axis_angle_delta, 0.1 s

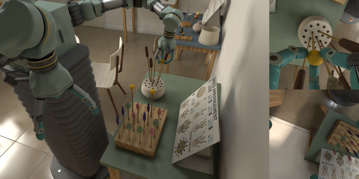R 432 -281 498, 0 0 -100, 0 100 0, 142, tips 0 -82 147, 71 41 147, -71 41 147. L 488 354 303, -15 -2 -99, -56 -82 10, 23, tips 0 19 146, 18 -10 146, -16 -9 146. Base. Camera 761 -485 862, -36 66 -66, 89 45 -4

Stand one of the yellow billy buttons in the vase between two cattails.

right position: 0.0 0.0 0.0; rotation: 0.94 -0.33 -0.05 0.1
left position: 0.0 0.0 -0.1; rotation: -0.22 -0.97 0.11 0.1; gripper: 0.8; thumb: 0.0 -0.7 -0.3; index: -0.9 0.6 -0.4; middle: 1.0 0.5 -0.5
